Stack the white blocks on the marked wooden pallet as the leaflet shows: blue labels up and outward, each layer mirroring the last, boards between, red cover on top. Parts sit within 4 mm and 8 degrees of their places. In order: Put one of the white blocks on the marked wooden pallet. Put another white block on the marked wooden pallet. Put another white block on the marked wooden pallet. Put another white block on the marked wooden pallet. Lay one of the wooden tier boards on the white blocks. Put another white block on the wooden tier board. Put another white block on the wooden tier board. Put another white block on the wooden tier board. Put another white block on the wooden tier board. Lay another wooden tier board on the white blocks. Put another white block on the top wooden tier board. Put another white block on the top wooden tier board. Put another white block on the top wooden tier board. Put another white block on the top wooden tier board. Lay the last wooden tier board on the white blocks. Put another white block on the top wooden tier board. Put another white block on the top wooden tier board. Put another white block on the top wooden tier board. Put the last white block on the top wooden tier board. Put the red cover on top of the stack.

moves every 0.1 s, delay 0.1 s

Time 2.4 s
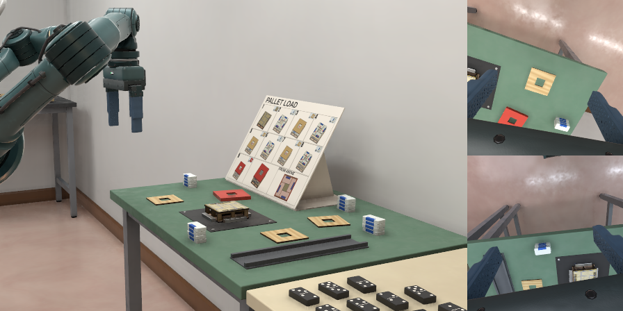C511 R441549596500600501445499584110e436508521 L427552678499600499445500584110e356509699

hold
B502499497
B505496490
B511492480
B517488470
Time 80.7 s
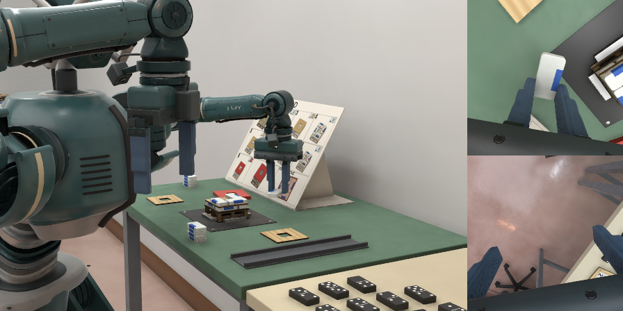C511 R478549465501600501539499592110e413508428 L522597647500600500412500548025e457551675

L441501524500530501500e433505492
L443503524500530501500e436507486
L448505522500528501500e442507482
Re500502500 L464505515500520501500e460505485
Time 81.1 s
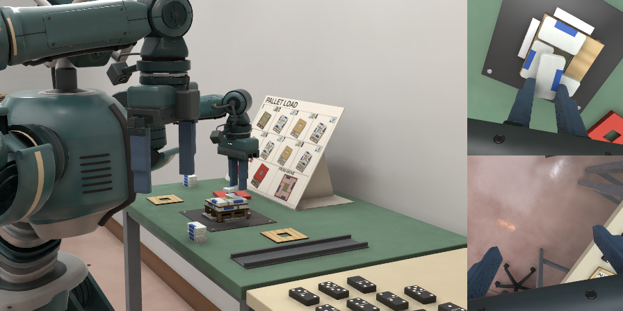C511 R478549465501600501539499592110e413508428 L498597657500600500441500581025e429553672

L480503508500512501500e479502491
L492501503500506501500
L497500502
hold
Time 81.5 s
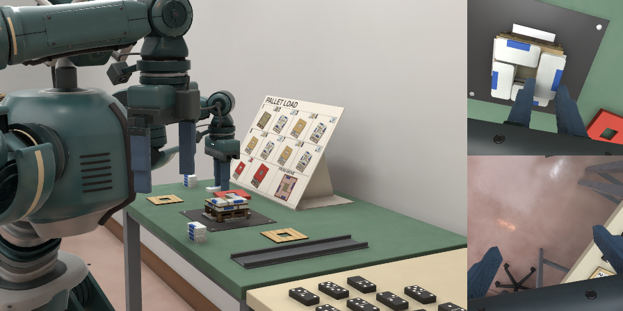C511 R478549465501600501539499592110e413507428 L490598660499600500455500589025e417555668

hold
hold
L500505500
L499511500
L500512500
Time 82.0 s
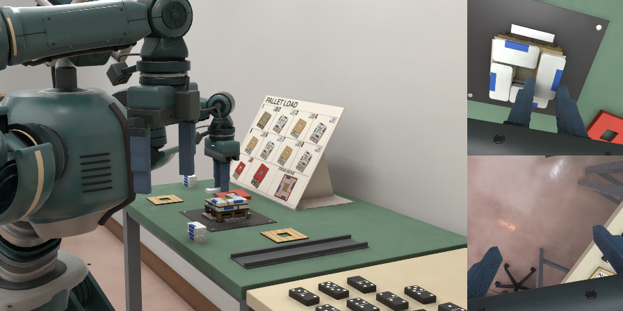C511 R478549465501600501539499592110e413508428 L490600660499600500454500589025e417555668

L501510499
L502507499
L502505499
hold
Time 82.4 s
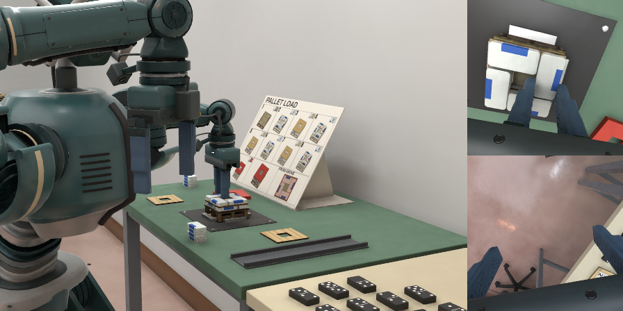C511 R478549465501600501539499592110e413508428 L491604659499600500454500589025e417555668

L500501500
hold
hold
L500501500500500500515
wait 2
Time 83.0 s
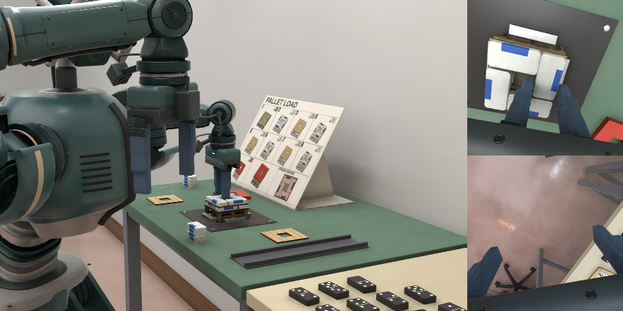C511 R478549465501600501539499592110e413508428 L491604659499600500454500589033e417555668

hold
L500496500
L500491500e501501501
L501487497e503501502
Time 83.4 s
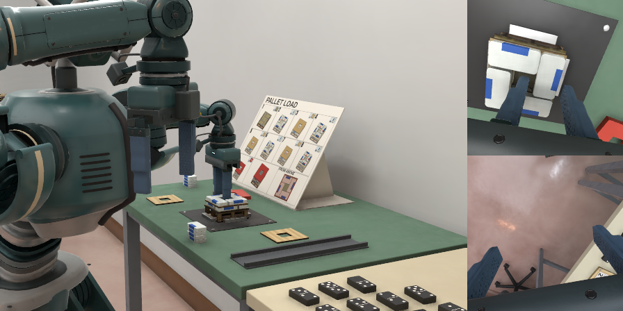C511 R478549465501600501539499592110e413508428 L491603659499600500454500589040e417555668

L504487492500501500500
L512490480500502500500
L522496465500504500500
L531498452500505500500e551496516
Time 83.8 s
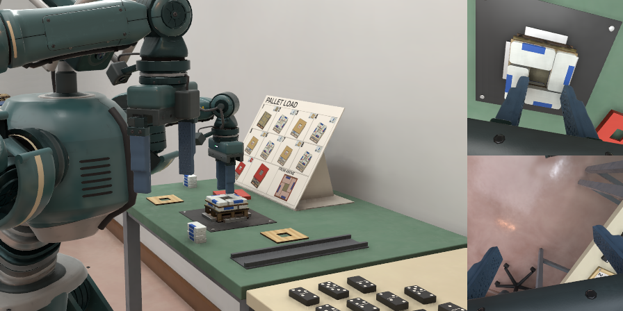C511 R478549465501600501539499592110e413509428 L494598654499600500456500590040e420555669

L534500445500505500500e563497515
L535500443499505500500e571496510
L535501442499505500500e576495503
L535500442499505500500e578495495
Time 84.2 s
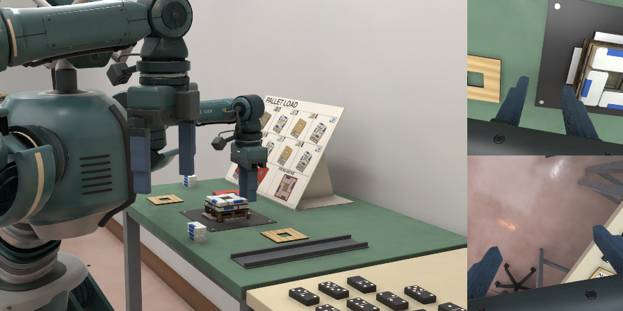C511 R478549465501600501539499592110e413508428 L508598631499600500463499593040e445553675

L535501443499505499500e577495487
L536501443499504499500
L535502443500504500500
L535502442500505500500
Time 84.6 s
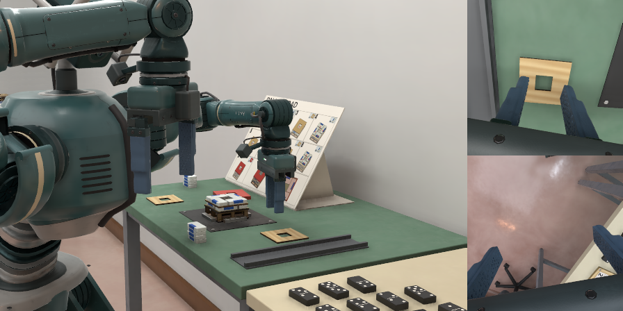C511 R478549465501600501539499592110e413508428 L523599608499600500469500595040e478551671

L535503442499505499500
L535502443499505499500
L535502444499505499500
Re499500500 L536503443500505499500e543498448
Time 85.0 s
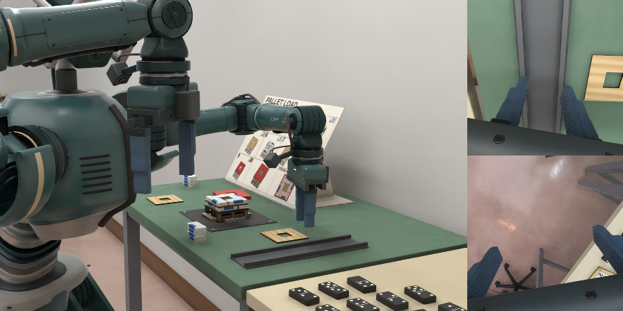C511 R478549465501600501539499592110e413508428 L538600584499600500476499597040e505550654

L536504444500505500500e537497445
L536504443499505499500
L536505444499505499500
L535505445499505499500
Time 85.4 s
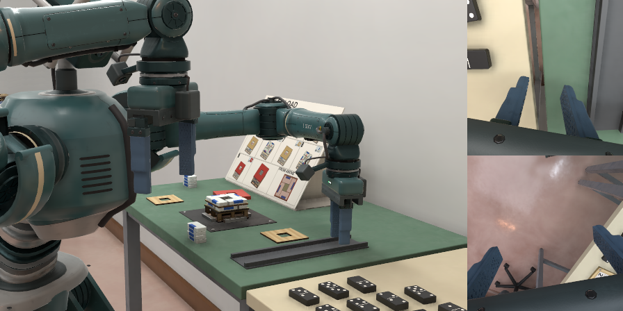C511 R478549465501600501539499592110e413508428 L553602560499600500483500598040e521550631

L534505447500505499500
L527504458500505499500
L517503475
L510501489
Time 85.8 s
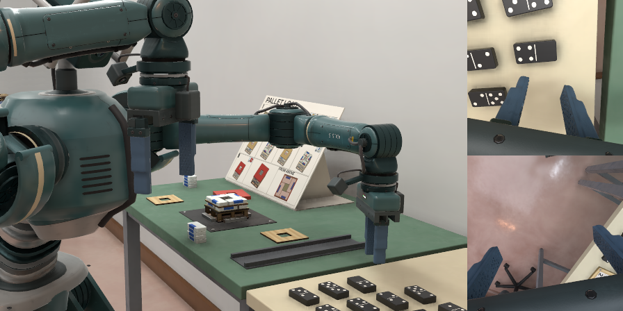C511 R478549465501600501539499592110e413508428 L565604540498600501489499599040e528551607

L505500497
hold
hold
L501500501
hold
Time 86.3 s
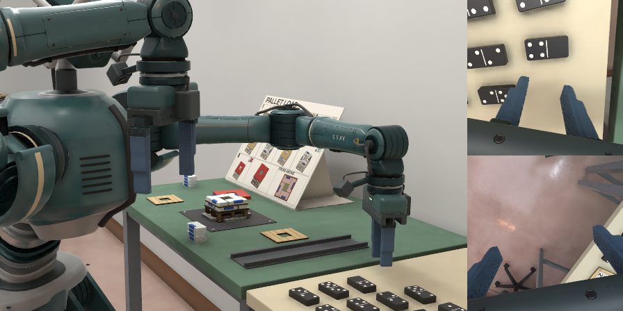C511 R478549465501600501539499592110e413508428 L567604539499600500490500599040e529551603

hold
B497501504
L500500500500501500500 B489502516
B478504533
B467506550
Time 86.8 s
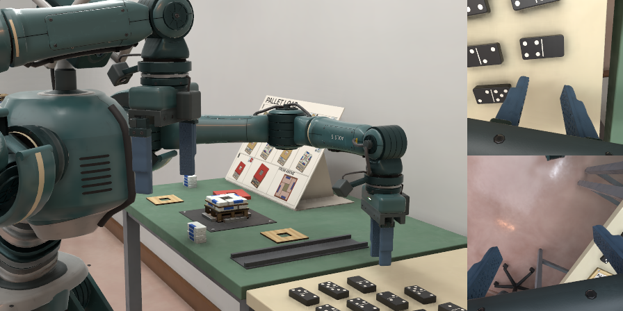C511 R478550467501600501537499593110e414508429 L566604542499600500488500599040e526551606

B460508561
B456508567
L500500500 B454508569
B458507564
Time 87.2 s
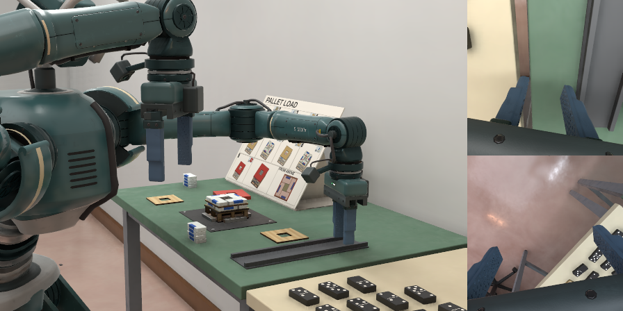C511 R477549487500600501521499598110e420508439 L552604575499600500472500596040e502551632

B464506555
B474505541
B485503523
hold
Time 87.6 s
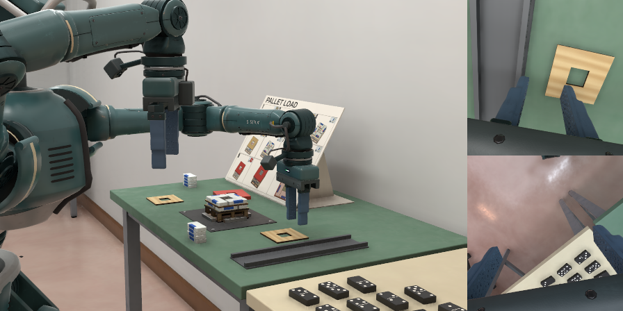C511 R473549506501600501505499600110e425508449 L532604605500600500457500590040e474551653

hold
hold
hold
hold
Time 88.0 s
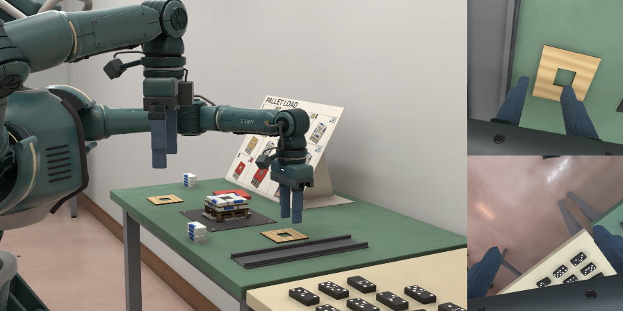C511 R473549507500600501504499600110e425508449 L530604607499600500456500590040e472551654

hold
hold
L500509501
L500518502
L500524502500501500500
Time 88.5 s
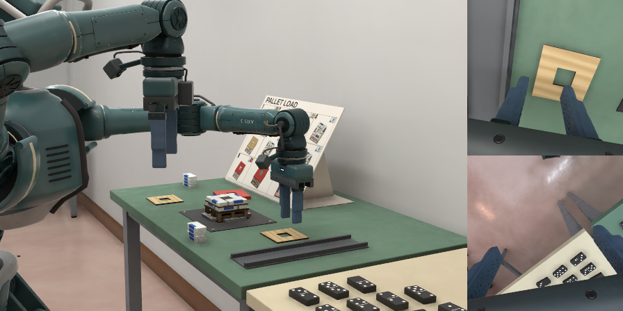C511 R473549507500600501504499600110e425508449 L530605607500600500456500590040e472551654

L500522500
L500517500
L500511500
L500506500
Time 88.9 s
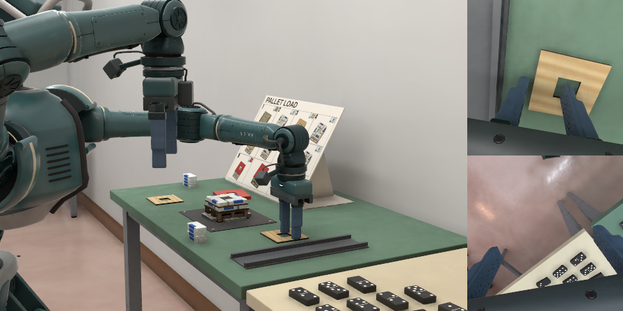C511 R473549507500600501504499600110e425508449 L530614608499600500457500590040e472555654

hold
hold
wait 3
L501499499
hold
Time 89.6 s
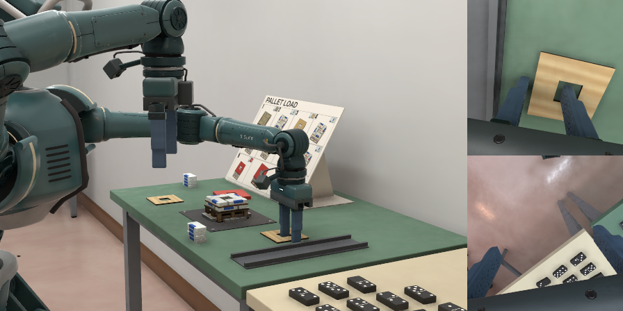C511 R473549507500600501504499600110e425508449 L530615608500600500457500590040e472556654

hold
hold
L500500500500500500477
hold
hold
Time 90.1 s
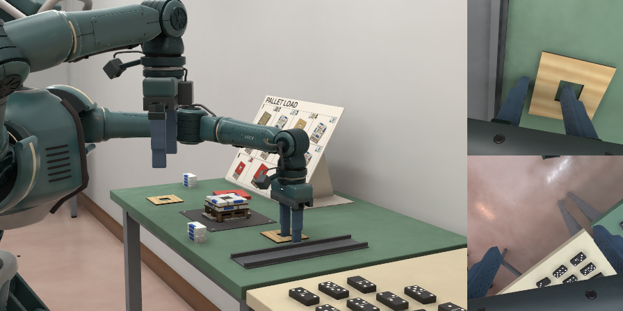C511 R473549507500600501504499600110e425508449 L531615607499600500457500590034e472556654

hold
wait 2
L500499500
L500494500
L499488501
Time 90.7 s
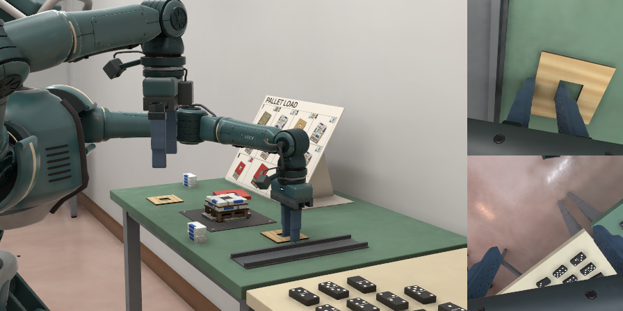C511 R473549507500600501504499600110e425508449 L530615607499600500457500590026e472556654

L497484504
L493482509
L483478520
L474475532500499501500
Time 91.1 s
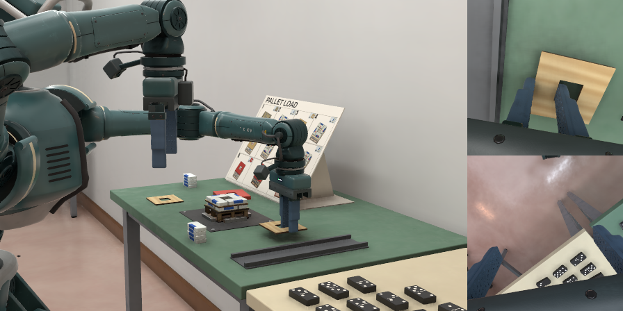C511 R473549507500600501504499600110e425508449 L529609609500600500457500590026e471553656

L467475540
L464479544500499501500
L461484547
L460490548500499501500
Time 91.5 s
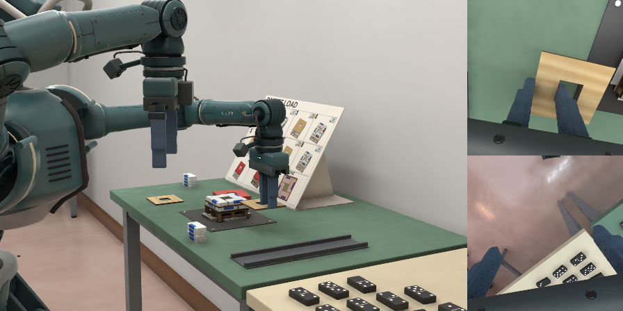C511 R473549507500600501504499600110e425508449 L517599624500600500456500590026e460550673

L461497547
L465502542
L475504530
L487503516
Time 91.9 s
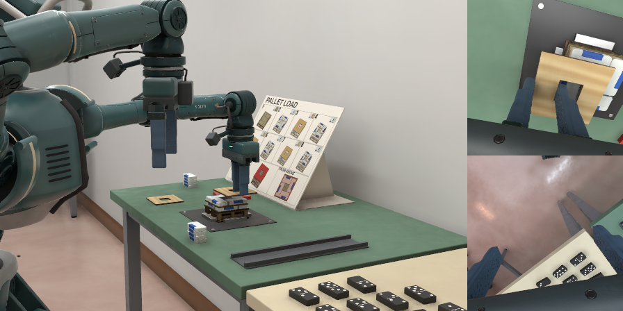C511 R473549507500600501504499600110e425508449 L500597643500600500455500589026e441550688

L495502506
L498501503
L499501501500499500500
hold
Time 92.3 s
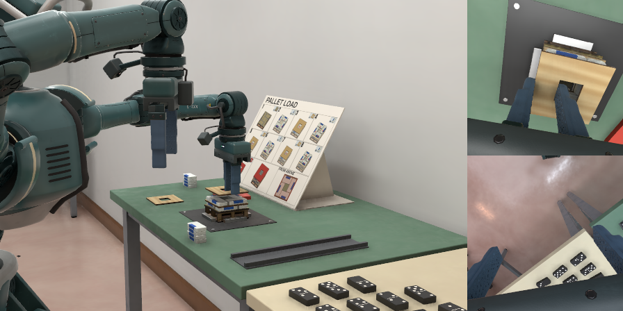C511 R473549507500600501504499600110e425508449 L497598647499600500455500589026e437550691

hold
hold
L500505500
L500510501
L500510501
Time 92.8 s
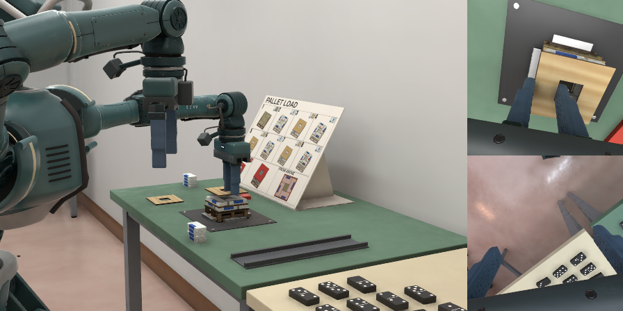C511 R473549507500600501504499600110e425508449 L497598647499600499454500589026e437550691

L501507501
L501505500
L500503500
hold
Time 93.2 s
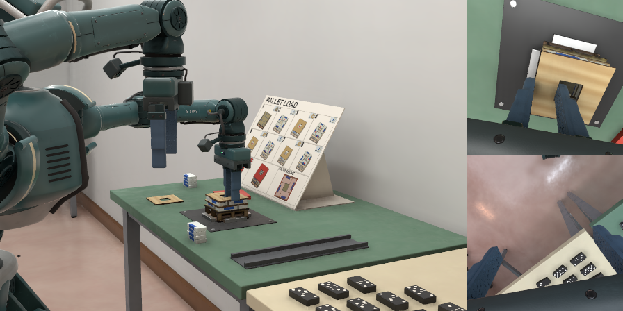C511 R473549507500600501504499600110e425508449 L497602647499600499454500589026e436551691

hold
L500501500
hold
L500502500
hold
hold
L500501500500500500500
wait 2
L500501500500500500514
hold
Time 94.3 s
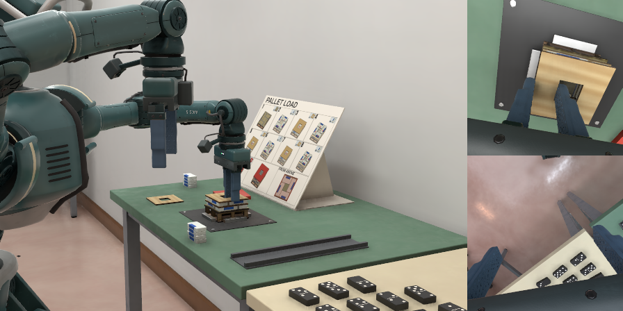C511 R473549507500600501504499600110e425508449 L497602647499600500454500589026e436551691

hold
hold
L500496500
L500491500
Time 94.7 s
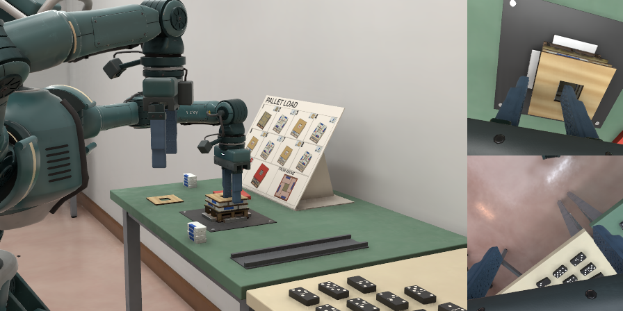C511 R473549507500600501504499600110e425508449 L497602647499600500454500589040e436551691

L499487498500497500500
L497487493500491500500
L493489483500480500500e504493497
L488494469500467500500
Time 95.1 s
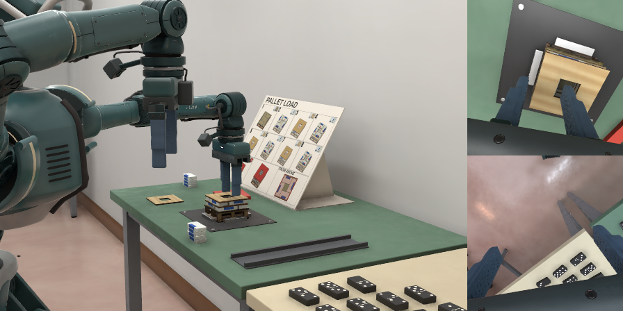C511 R473549507500600501504499600110e425508449 L496597645499600500446500584040e437550691

L483499458500457500500
L481502454500453500500
L480504452499451500500
L480506451499451500500
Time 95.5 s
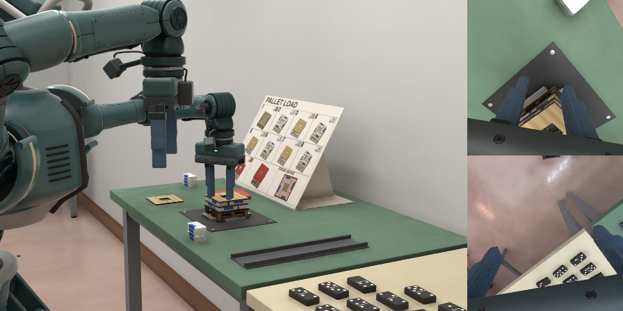C511 R473549507500600501504499600110e425508449 L489597628500600501408499538040e443549687

L480508453499451500500e525499480
L481509455499452500500e525497478
L485508464499460500500
L491506478500473501500
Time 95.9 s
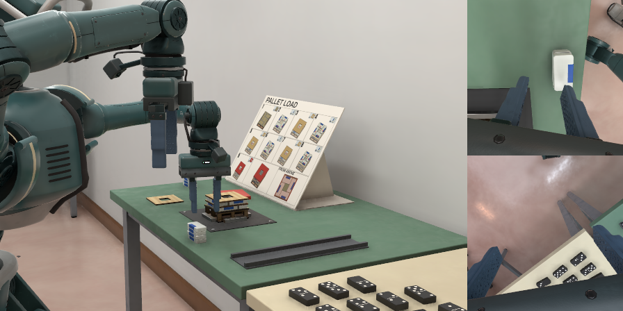C511 R473550507500600501504499600110e425508449 L481600609500600500404500471040e453549680

L496503490500485501500
L498502496499493500500
hold
hold
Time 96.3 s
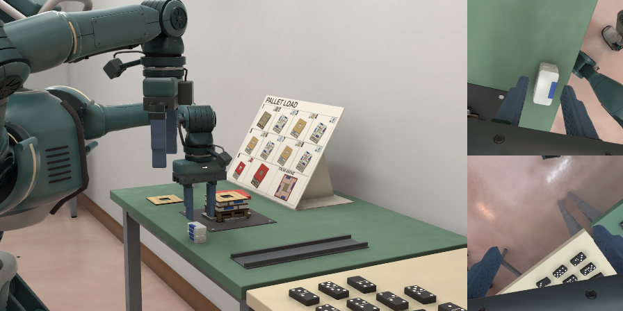C511 R473549507500600501504499600110e425508450 L480602604499600500412499453040e457549676

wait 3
L501499500
hold
L500499500
hold
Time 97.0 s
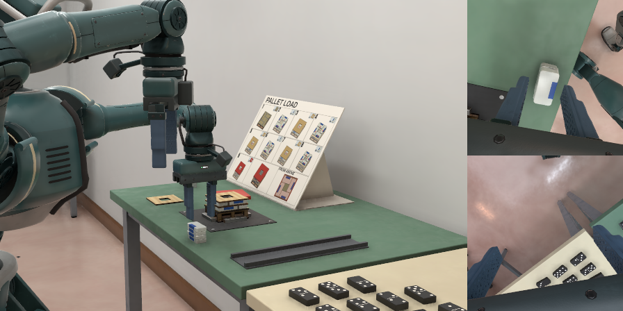C511 R473549507500600501504499600110e425508449 L480601604499600500412499453040e457549676

hold
L499508499
L498516498500499500500
L498517499
L499512499
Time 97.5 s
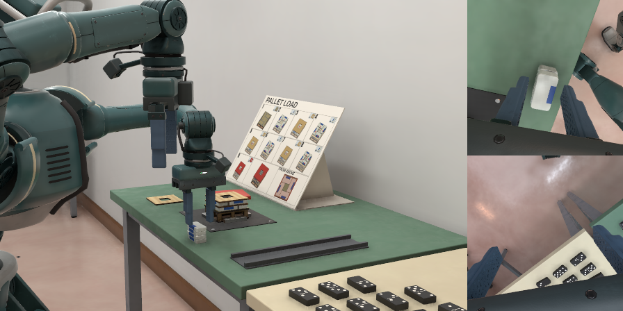C511 R473549507500600501504499600110e425508449 L479605604499600500412499452040e457550676

L499506500
hold
hold
hold
L500500500500500500476
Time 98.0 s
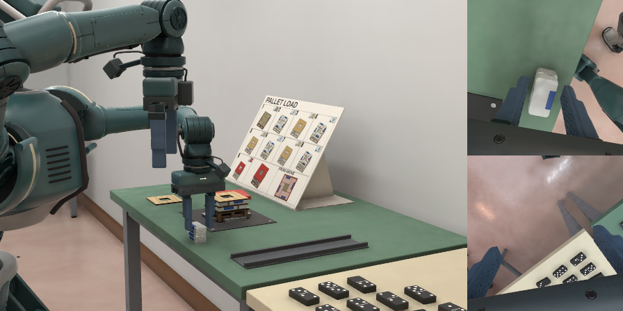C511 R473549507500600501504499600110e425508449 L479608604499600500412499452040e457552676

hold
hold
hold
hold
